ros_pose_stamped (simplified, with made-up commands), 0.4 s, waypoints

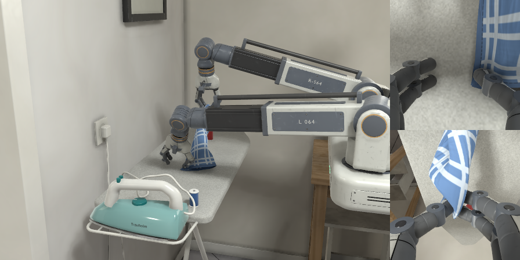R 601 -200 1080, 1 -31 -95, 100 0 1, 0, tips 0 -7 143, 12 10 146, -12 9 146. L 682 -42 905, 24 -51 -83, -96 -1 -27, 45, tips 0 32 146, 12 -30 146, -12 -30 146. Camera 209 1355 1451, 27 -92 -28, -96 -28 0
right_pose: {position: {x: 0.6006, y: -0.2004, z: 1.0798}, orientation: {x: 0.700, y: 0.697, z: -0.107, w: 0.112}}
right_gripper: {position: 0.0000}
right_thumb: {thumb_x: 0.0000, thumb_y: -0.0073, thumb_z: 0.1428}
right_index: {index_x: 0.0115, index_y: 0.0095, index_z: 0.1456}
right_middle: {middle_x: -0.0115, middle_y: 0.0086, middle_z: 0.1455}
left_pose: {position: {x: 0.6823, y: -0.0420, z: 0.9051}, orientation: {x: 0.653, y: -0.698, z: 0.280, w: 0.089}}
left_gripper: {position: 0.0448}
left_thumb: {thumb_x: 0.0000, thumb_y: 0.0315, thumb_z: 0.1456}
left_index: {index_x: 0.0115, index_y: -0.0304, index_z: 0.1464}
left_middle: {middle_x: -0.0115, middle_y: -0.0303, middle_z: 0.1463}

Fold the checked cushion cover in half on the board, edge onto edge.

right_pose: {position: {x: 0.6151, y: -0.2279, z: 1.0529}, orientation: {x: 0.708, y: 0.703, z: -0.028, w: 0.062}}
right_thumb: {thumb_x: 0.0000, thumb_y: 0.0017, thumb_z: 0.1385}
right_index: {index_x: 0.0115, index_y: 0.0002, index_z: 0.1415}
right_middle: {middle_x: -0.0115, middle_y: 0.0000, middle_z: 0.1419}
left_pose: {position: {x: 0.6825, y: -0.0428, z: 0.9021}, orientation: {x: 0.651, y: -0.700, z: 0.281, w: 0.086}}
left_gripper: {position: 0.0480}
left_thumb: {thumb_x: 0.0000, thumb_y: 0.0345, thumb_z: 0.1455}
left_index: {index_x: 0.0115, index_y: -0.0293, index_z: 0.1465}
left_middle: {middle_x: -0.0115, middle_y: -0.0302, middle_z: 0.1464}
